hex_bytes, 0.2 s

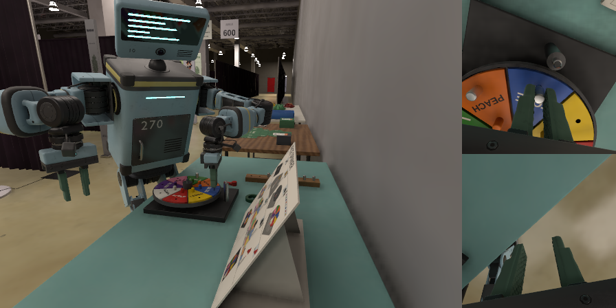R -394 265 584, 0 100 0, -68 0 -73, 32. L -63 346 851, 0 100 0, -9 0 -100, 12. Base. Camera 433, 0 27 96, 100 0 0

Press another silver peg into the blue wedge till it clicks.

800800800800800800B4780180180B800800800FFF800800800
